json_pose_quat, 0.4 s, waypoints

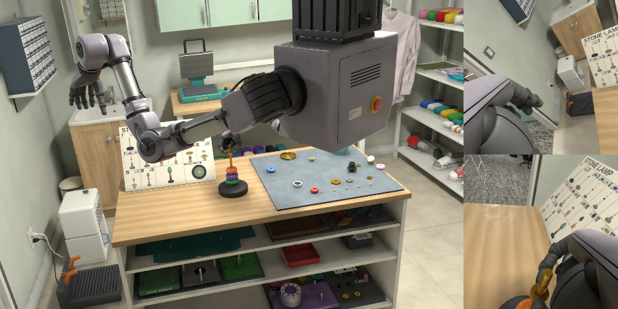R 626 -113 177, -23 30 -93, 87 48 -6, 9, tips 16 28 108, 22 60 110, 5 44 67, -12 42 59, -27 39 54. L 593 425 535, 0 0 -100, -100 0 0, 96, tips 15 12 123, 26 -105 124, 5 -106 125, -16 -106 122, -40 -102 103. Base. Camera -663 881 901, 72 -56 -41, -64 -77 -8
{"right": {"position": [0.626, -0.113, 0.177], "rotation": [0.178, -0.502, -0.843, -0.072], "gripper": 0.009, "thumb": [0.016, 0.028, 0.108], "index": [0.022, 0.060, 0.110], "middle": [0.005, 0.044, 0.067], "ring": [-0.012, 0.042, 0.059], "little": [-0.027, 0.039, 0.054]}, "left": {"position": [0.593, 0.425, 0.535], "rotation": [0.000, -0.707, 0.707, 0.000], "gripper": 0.096, "thumb": [0.015, 0.012, 0.123], "index": [0.026, -0.105, 0.124], "middle": [0.005, -0.106, 0.125], "ring": [-0.016, -0.106, 0.122], "little": [-0.040, -0.102, 0.103]}, "base": [0.000, 0.000, 0.000]}

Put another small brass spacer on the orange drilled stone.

{"right": {"position": [0.626, -0.114, 0.116], "rotation": [0.177, -0.502, -0.843, -0.075], "gripper": 0.005, "thumb": [0.016, 0.030, 0.108], "index": [0.022, 0.058, 0.109]}}
